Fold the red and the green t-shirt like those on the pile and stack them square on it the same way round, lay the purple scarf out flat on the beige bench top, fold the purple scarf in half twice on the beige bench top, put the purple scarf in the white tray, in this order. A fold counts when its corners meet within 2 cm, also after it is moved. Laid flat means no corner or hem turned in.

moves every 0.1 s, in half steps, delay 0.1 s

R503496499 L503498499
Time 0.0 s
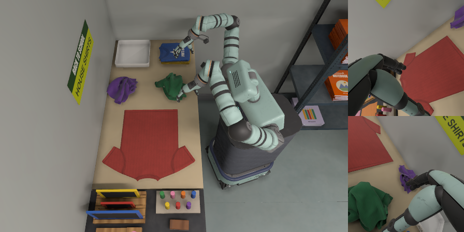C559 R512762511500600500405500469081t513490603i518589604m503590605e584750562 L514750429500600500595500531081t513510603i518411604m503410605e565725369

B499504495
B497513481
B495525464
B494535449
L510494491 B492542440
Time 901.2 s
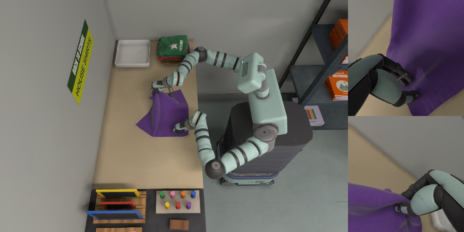C559 R469799473481598506406481527000t512530605i517541605m504542606e538777527 L505829423500600500600500497017t512476604i517447605m503445605e544779349

R501482503501496503500 L493500515
R502490501499498502500
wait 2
R502496501
L500500500
R495496502501498504500 L493500502
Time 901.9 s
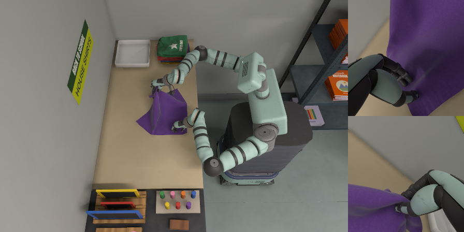C559 R469797474480598505406479526000t512530605i517541605m504542606e538777528 L504829424500600500600500497017t512476604i517447605m503445605e543780350

R489498502501496509500 L486500504
R482500504502494511500 L481500506
R477502505504492514500 L477500507
R477502505503492516500 L475500504
R480502504502492518500 L476500502
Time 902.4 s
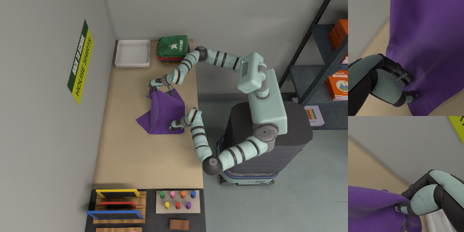C559 R465798474471596506407471521000t512530605i517541605m504542606e538779529 L499829426500600500600500497017t512476604i517447605m503445605e542781352

R480502504502492518500 L480500502
R480504504503492516500 L483500501
R482504502503494516500 L485500501
R483506501503494516500 L485500499500498500500
R484508499502494513500 L488500498
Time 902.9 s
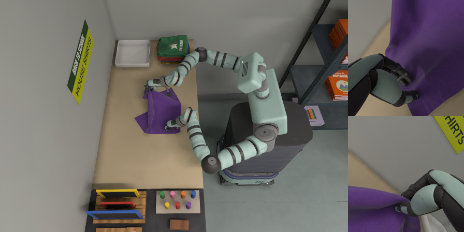C559 R458799475457590506411456514000t512530605i517541605m504542606e539783531 L493829426500600500600500497017t512476604i517447605m503445605e541782354

R483512501502494511500 L489500496
R481516500501496511500 L491500495
R484518499501496509500 L492500493
R487520500501496509500 L494500492
R492520499501496511500 L497500490
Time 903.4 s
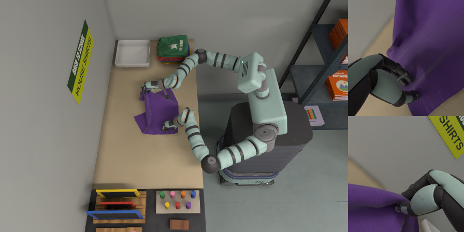C559 R452803475447585505416447508000t512530605i517541605m504542606e539787532 L490829425500600500600500497017t512476604i517447605m503445605e541782354

R498518499 L501500490
R505516498 L506500489
R512514496 L511500487
R516512495e500504500 L515500486
R519510494 L522500486
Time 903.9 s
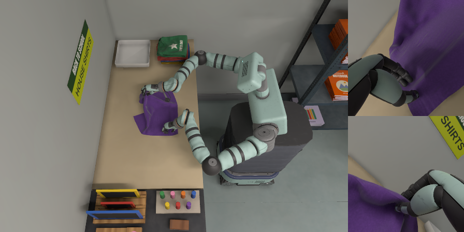C559 R452809475443582505418443507000t512530605i517541605m504542606e540791533 L491829422500600500600500497017t513476604i518447605m503445605e543782351

R522512491 L524500485
R525514489 L526500486
R525512489 L527500484
R525512489 L529500484
R527512488 L529500484
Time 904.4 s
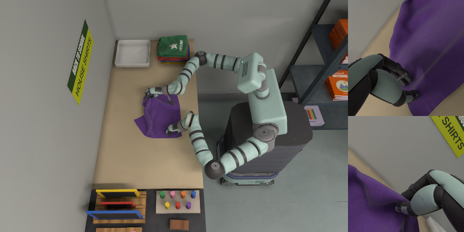C559 R457813473443582505418443507000t512530605i517541605m504542606e540793533 L496829419500600500600500497017t513476604i518447605m503445605e545781347

R527512490 L529500484
R524512491 L527500484
R522512491 L523500487
R520512490501502498500 L523500487
R520512492499502496500 L523500487
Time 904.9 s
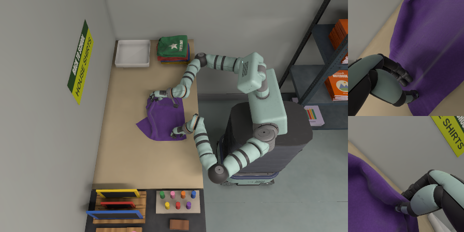C559 R464817470443582505418443507000t512530605i517541605m504542606e541797534 L503829415500600500600500497017t513476604i518447605m503445605e549780342

R520512492499502496500e498504493 L522500486
R520512490499502496500 L523500489
R520512490499502496500 L523500489
R522512493499502496500 L521500488
R522512493499504496500 L522500486
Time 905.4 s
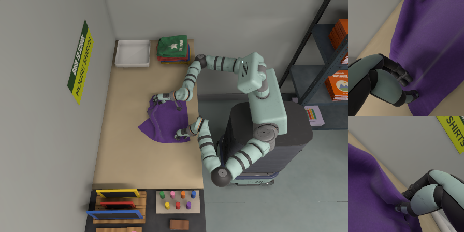C559 R469821467446584505416446509000t512530605i517541605m504542606e541800532 L508829411500600500600500497017t513476604i518447605m503445605e552779338

R520510492499504496500 L523500487
R520510492499502496500 L523500489
R515508494501502496500 L518500491
R510506495 L513500494
R507502498
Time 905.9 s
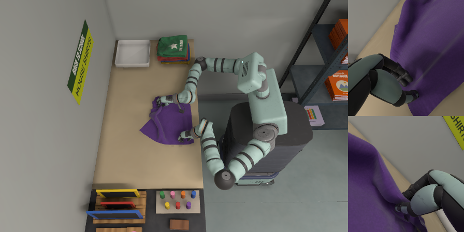C559 R474825465450586507414450511000t512530605i517541605m504542606e541803531 L513829408500600500600500497017t513476604i518447605m503445605e555778335

L504500499
R502496501
hold
hold
hold
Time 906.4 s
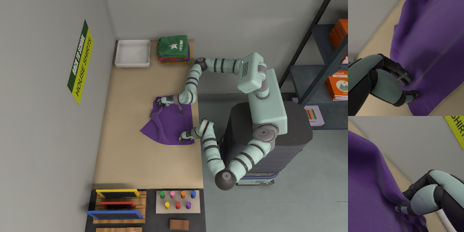C559 R474826465450586507414450511000t512530605i517541605m504542606e541804530 L514829408500600500600500497017t513476604i518447605m503445605e555778334

hold
B501503500
B505513500
B511527500
Lt500502500i500497500m500499500 B516537500
L498502489t500504500i500495500m500497500 B516540500
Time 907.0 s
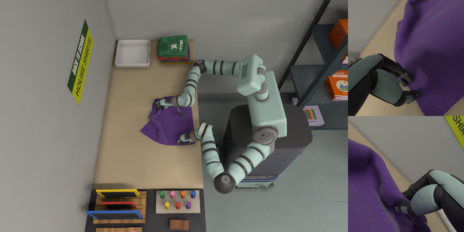C559 R471826458450586506414450511000t512530605i517541605m504542606e539804524 L511829401500600499600500497017t513476604i518447605m503445605e553778328

Lt500505500i500494500m500496500 B513534500
Li500493501 B508520500
Lt499505501
Li500494501
Lt499505501i500494501
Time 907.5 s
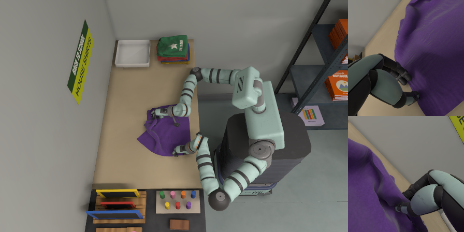C559 R467826445450586507414450511000t512530605i517541605m504542606e533804511 L506829388500600500600500497026t513480604i517442605m503441605e547778315

Li501496501
hold
hold
Lt499501500
hold
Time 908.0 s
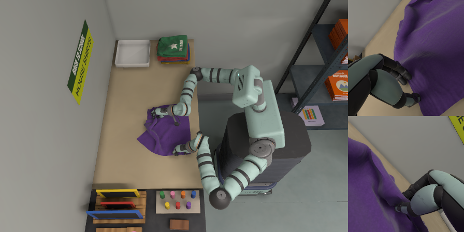C559 R466826445450586507414450511000t512530605i517541605m504542606e533804510 L506829388500600500600500497028t513482605i518441605m503441605e547778315

hold
Li500498500
R500496500501498498500 L502498501t500500501
R501496498500494494500 L502498501500502500500t500499500i499498500
R499496497499490489500 L504498501500504500500
R497494497500488487500 L506498500500504500500
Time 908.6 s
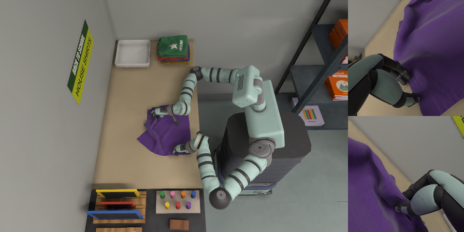C559 R466826445453588506412453508000t512530605i517541605m504542606e533803511 L506829388500600500600500496028t512481605i518440605m503441605e547778314

R497494497501486485500 L506498500500506500500t500499500i500500501
R497494497501486484500 L504498499500506500500i500501500
R498494495501486484500 L504498499500504500500i500502500
R498494495501486485500 L506498502500506500500
R495494496501486485500 L506498502500506500500i500502500
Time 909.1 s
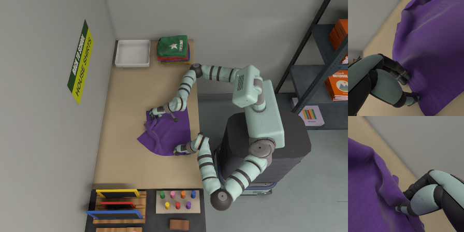C559 R465825443466594501406466496000t512530605i517541605m504542606e533798512 L507829388500600500600500492027t512480605i517440606m503441605e549778313

R495494496499484485500 L506498500500504500500
R497494497499484485500 L506498500500504500500i501502500
R498494495501486484500 L504498499500506500500
R496494494501486484500 L504498499500506500500
R496496494501486485500 L506498500500506500500
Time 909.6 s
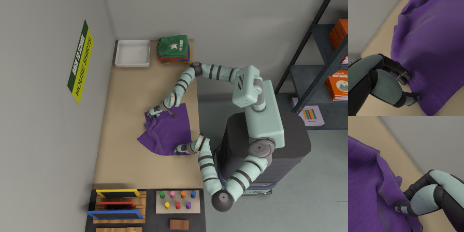C559 R464825442480598498404480482000t512530605i517541605m504542606e532794512 L508829388500600500599500486026t512480605i518442606m503441605e550778312

R497496497500488487500 Lt501501500
R499494497499490489500 L504498501500502500500
R500496500500494494500 L504500501500502500500
R502496501 Lt500500499
L502498501i499500499
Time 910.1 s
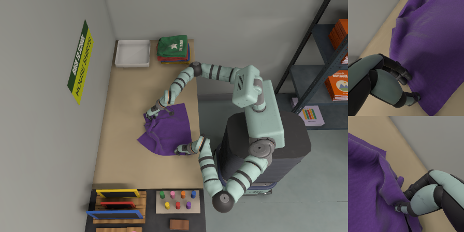C559 R463824441490599497404490474000t512530605i517541605m504542606e531792510 L508829388500600500599500483026t513480605i518442606m503441605e551778311

hold
R502498501
L502498501
Lt500500501i500499501
Lm501500501
Rt503524490m500492495
Rt502514495i500496498m499500498
Rt501498498i501511501m499510499 Li501500500
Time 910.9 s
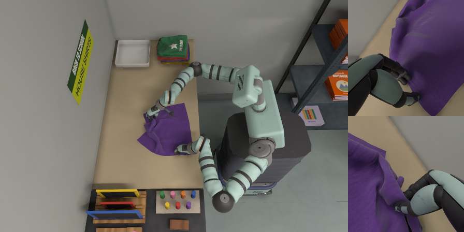C559 R463824441490599497404489474000t512530605i517541605m505542606e531792510 L508829388500600500599500483026t513480605i517442605m504441605e551778311

Rt500488499i501517501m499514500
Rt500485499i500519499m500513499 Lt499500500
Rt500488500i500514499m500512500 Lm499500500
Rt500495500i500506499m500506500 Li500499500
hold
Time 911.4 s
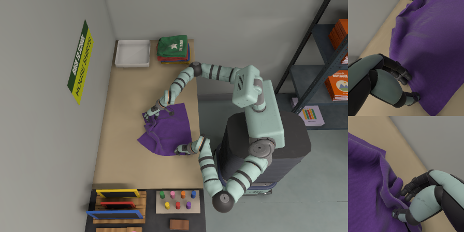C559 R463824441490599497404490474028t513518604i518560605m504559605e531792510 L508829388500600500599500483025t513480605i518442605m504442605e551778311

hold
Lt500501500
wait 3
Li499499500m501499500
R502494501
R502486501
R501476503
R501466503501500496500
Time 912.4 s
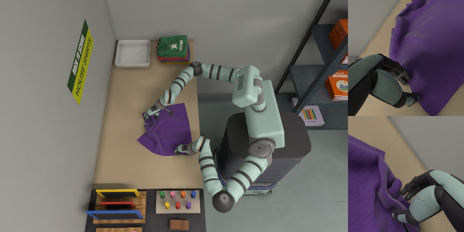C559 R463823441490599497404490474030t513518604i518561605m504560605e531792510 L508829388500600500599500483026t513480605i517441605m504441605e551778311

R501458503502500494500
R499458502501500496500 Li501500500
R499464504501500496500 Lt500500499
R497476508502500494500 Lm499500500
R492486510502500494500
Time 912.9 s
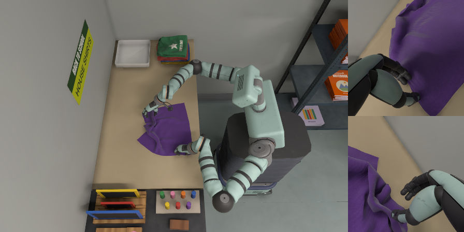C559 R463814442494600499404494474030t513518604i518561605m504560605e530786509 L508829388500600500599500483026t513480604i518441605m504441605e551778311

R489496515501500496500
R483500519501500496500 Lt500500501
R476502526501500496500
R476504528501500496500 Li500501501
R482506523
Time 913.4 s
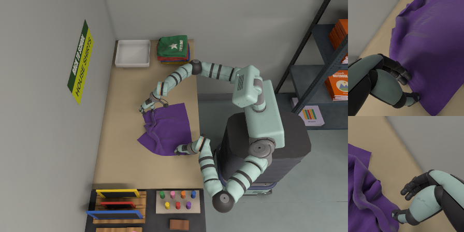C559 R457814448499600500404499474030t513518604i518561605m504560605e530785508 L508829388500600500599500483026t513480604i518441605m503441605e551778311

R488504517
R495500509500500500500
Li500500499
hold
hold
hold
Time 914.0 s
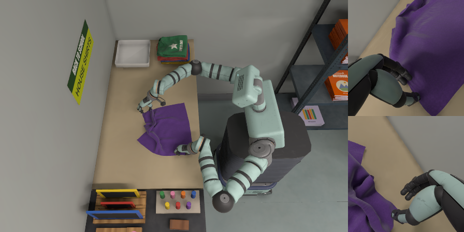C559 R455815450500600500404500474030t513518604i518561605m504560605e530786508 L508829388500600500599500483025t513480605i518442605m503441605e551778311

R501504503t500505500i500497500m500495500
R499514504 Lm501500500
R499520504i500497500m500495500
R499524504t500504501i500497501m500496500
R499526504t500503500i500497500m500498500
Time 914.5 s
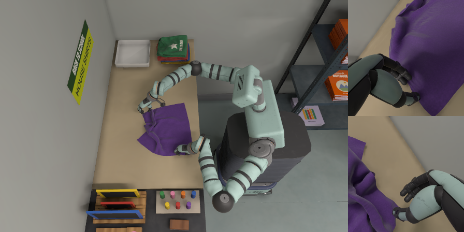C559 R454819450500600500404500474022t513522604i518558605m504555605e530787508 L508829388500600500599500483025t513480605i518442605m504441605e551778311

R499528504i500496500e499510496
R499528502t500503499i500498499m500499499
R502524501t500507498i500496499m500497499
R502520501t499500500i500501500m500499500 Lt500501499
R502514501t500503499i500499500m500499500 Lm499500500
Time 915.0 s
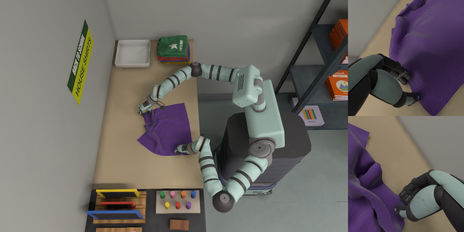C559 R453827451500600500404500474012t513528603i518553604m504552605e530790508 L508829388500600500599500483025t513480605i518442605m504441605e551778311

Rt501505499i500496500m500499500
R502498501t500497501i500500501m500501501
Rm500502500 Lt500500501
Li500499501
Rm500501500
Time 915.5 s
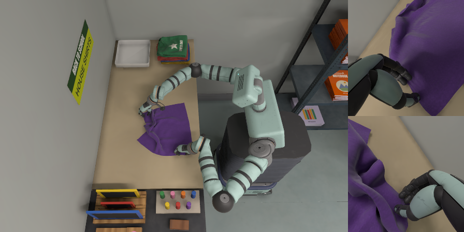C559 R453828451500600500404500474014t513526604i518553605m504553605e530792508 L508829388500600500599500483026t513481604i518442605m503441605e551778311

Rt500499500
hold
R502498501 L502500501
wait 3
R502498501
Li499498499
Lt500499499
hold
Li500499500
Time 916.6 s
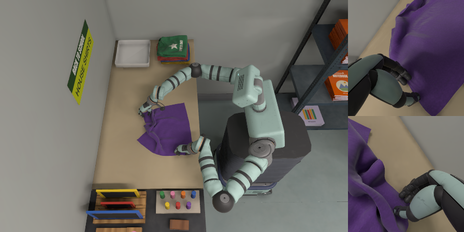C559 R453829451500600500404500474016t512525604i518554606m504554605e530792508 L508829388500600500599500483026t513480604i517441605m503441605e551778311

R503496503 Li501501500
R500498506500502500500 Li501501501m501500501
R496498511500504500500 Lt500501501
R495498515500506500500
R494498519500506500500 L502500501
R494498519500504500500
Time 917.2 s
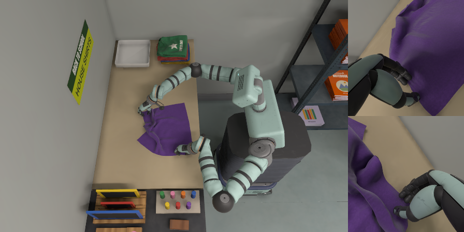C559 R452829454500600500403500477016t512525604i518554606m504554605e530792509 L508829388500600500599500483026t513480605i518441606m504442605e551778311

R492498518500504500500 Lm500499500
R492498518500506500500
R490498518500506500500
R490498518500506500500 L502498501
R490498516500506500500 Lm499499500
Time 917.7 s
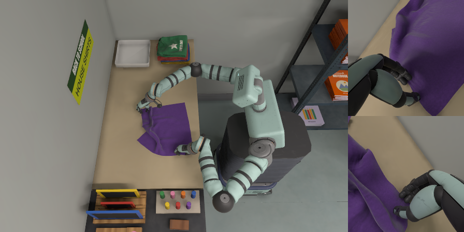C559 R449829459500600500402500482016t513525604i518554606m504554605e531792509 L508829388500600500599500483026t513480605i518441606m504441605e551778311

R490498516500506500500 L502500501m499500500
R490498516500506500500
R490498516502506501500
R489498515502506501500
R488498517500506500500 Lm501500500
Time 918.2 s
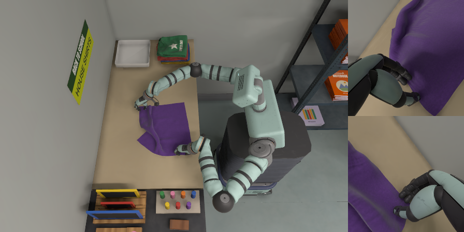C559 R446829463500600500401500487016t513525604i518553605m504554605e530791507 L508829388500600500599500483026t513480605i518441606m503441605e551778311

R489498515500508500500
R489498515500508500500i500500499 Lt500500499i500500499
R487498514500506500500
R487498514500506500500 L502498501
R487498514499508502500i500501500
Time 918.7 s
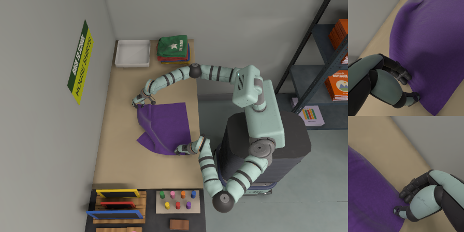C559 R442829467501600500400501493016t513525604i518553605m504553605e529791505 L508829388500600500599500483026t513480604i518442605m504441605e551778311

R487498513501508503500 L502498501m499500500
R490498511502506501500i500500501 L502500501t500500501i500500501
R492498510500504500500
R496498507
hold
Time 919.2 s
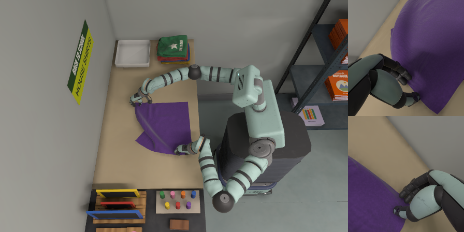C559 R438829470501600500400501499016t513525604i518553605m504553605e528790502 L508829388500600500599500483025t513480604i518442605m503442605e551778311

Ri500501500
hold
R502498501 Lt500501500
hold
Ri500501500
L502496501t500499500i500501500m500501500
Ri500502500 L499484502t500497499i500502499
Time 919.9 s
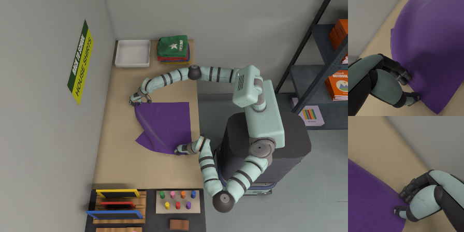C559 R437829470500600500400500499016t513525604i518553605m504553605e528790502 L508829388500600500599500483025t513480605i518442605m503441605e551778311

Ri500502501 L497468503t501492499i500505499m501502500
L494458506500502500500t501489497i500508498m501503499
L489458509500504500500t500501500i500499500m501500500
L478470509499506502500i500497501m500500501
L468482512500506500500m500499501
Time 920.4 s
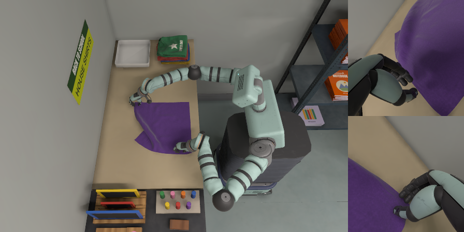C559 R437829470500600500400500499016t513525604i518554606m504553605e528790502 L507822389500600500598500482013t514472603i518448604m504444605e550774312

Ri499500500 L461488516500508500500
L452490516499508502500t500501501
L445492517499508502500
L440494520500508500500
Ri501500500 L435494522502508501500
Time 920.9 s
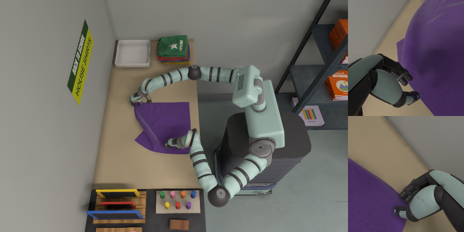C559 R437829470500600500400500499016t513525604i517554606m504553605e528790502 L492819393500600500597499474022t513478605i518443605m504443606e544777319

L431494523501508503500
L429494522499508502500
L429494522499508502500
L430494525501510503500
L431496523501510503500
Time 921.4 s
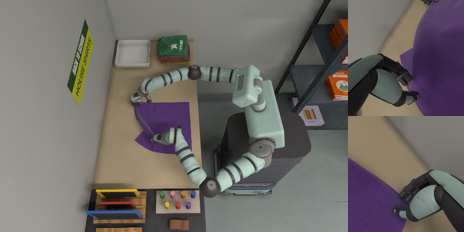C559 R437829470500600500400500499016t513525604i518554605m504553605e528790502 L473818399501600500594499466022t513478605i518443605m504443606e535780331

L435496522499508502500
L439496524499508502500
L441504524501506503500
L441514524501506503500
L453526520499506502500
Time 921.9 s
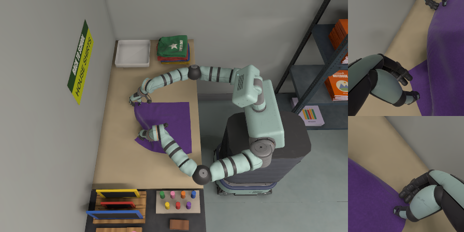C559 R437829470500600500400500499016t513525604i518554605m504553605e528790502 L456818405501600500591499459022t513478605i518443605m504443606e530783343

L470538515499504502500
L487538508
L497532501
L503520499
hold
